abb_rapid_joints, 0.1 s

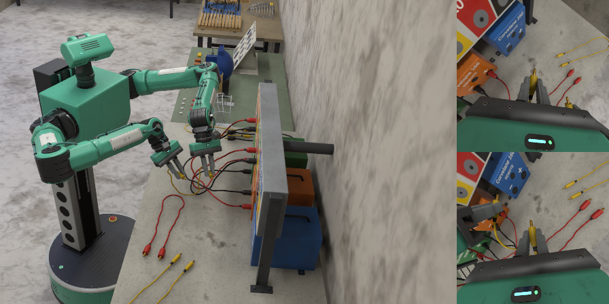R joints 113 40 -101 120 74 -75 107, 583 -120 251, 56 7 -83, -31 -90 -29, 14. L joints 108 14 -97 84 90 -64 35, 683 -70 266, 40 -30 -86, -61 -80 0, 14. Torso joints 624. Base. Camera 1276 -1234 1287, -34 75 -58, 89 45 7
T_ROB_R: MoveAbsJ [113.2,39.6,-100.6,119.7,74.1,-75.3,107.3], vmax, fine, tool0;
T_ROB_R: g_MoveTo 14.3;
T_ROB_L: MoveAbsJ [108.0,14.5,-96.9,84.2,90.5,-64.1,35.3], vmax, fine, tool0;
T_ROB_L: g_MoveTo 14.3;
Set_torso [623.7];
Set_base [0.0,0.0,0.0];

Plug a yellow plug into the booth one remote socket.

T_ROB_R: MoveAbsJ [110.0,38.4,-99.4,115.6,73.1,-68.5,100.4], vmax, fine, tool0;
T_ROB_R: g_MoveTo 0.4;
T_ROB_L: MoveAbsJ [112.0,18.3,-97.6,87.6,90.1,-67.9,44.3], vmax, fine, tool0;
T_ROB_L: g_MoveTo 0.3;
Set_base [0.1,-0.1,0.0];
